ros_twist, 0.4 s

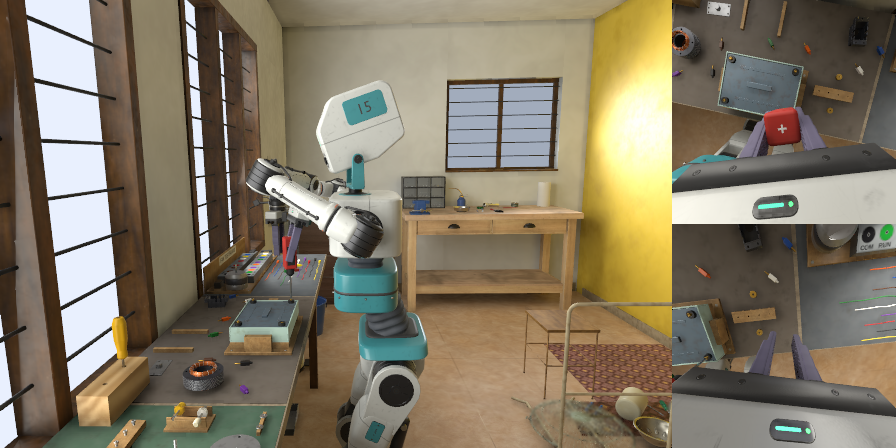R 380 -340 202, 0 0 -100, -23 -97 0, 30. L 301 -94 238, 27 11 -96, 37 -93 0, 42. Base. Camera 43 1364 576, 6 -99 -15, -100 -6 -2

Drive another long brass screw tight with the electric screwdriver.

right_twist: {linear: {x: 0.000, y: 0.000, z: 0.000}, angular: {x: 0.00, y: 0.00, z: 0.00}}
right_gripper: {position: 0.030}
left_twist: {linear: {x: -0.001, y: 0.000, z: -0.010}, angular: {x: 0.00, y: 0.00, z: 0.00}}
left_gripper: {position: 0.032}
cmd_vel: {linear: {x: 0.000, y: 0.000}, angular: {z: 0.000}}
